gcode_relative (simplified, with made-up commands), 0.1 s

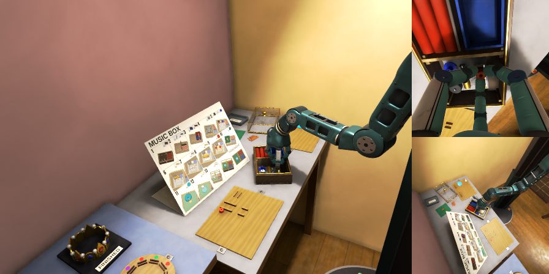R 261 -394 43, 1 -2 -100, -55 83 -2, 12, tips 0 -14 152, 13 7 152, -13 7 152. Base. Camera 727 496 734, -17 -86 -48, -96 25 -10

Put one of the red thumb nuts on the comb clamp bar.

G91 G1 X0.0 Y-0.5 Z3.0 A0.0 B0.0 C3.2 S13.8
M100 (thumb) 0.0 -1.0 0.3
